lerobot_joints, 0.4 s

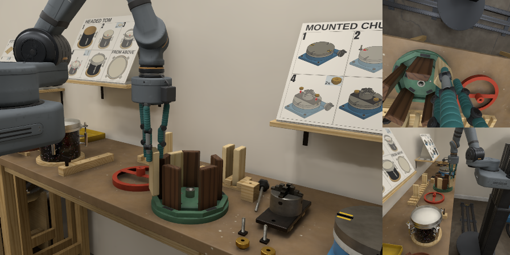R joints -28 82 24 135 -6 24 66, 351 -138 159, 0 1 -100, -81 59 1, 27. Torso joints 876. Base. Camera -251 -704 414, 79 58 -22, 59 -81 1
{"j1.pos": -28.1, "j2.pos": 82.3, "j3.pos": 24.3, "j4.pos": 135.4, "j5.pos": -5.9, "j6.pos": 24.0, "j7.pos": 65.7, "grip.pos": 21, "t1.pos": 876.4, "forward.pos": 0.0, "left.pos": 0.0, "turn_left.pos": 0.0}

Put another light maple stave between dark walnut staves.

{"j1.pos": -27.8, "j2.pos": 80.1, "j3.pos": 30.8, "j4.pos": 131.3, "j5.pos": -5.5, "j6.pos": 20.6, "j7.pos": 69.1, "grip.pos": 14, "t1.pos": 876.4, "forward.pos": 0.0, "left.pos": 0.0, "turn_left.pos": 0.0}
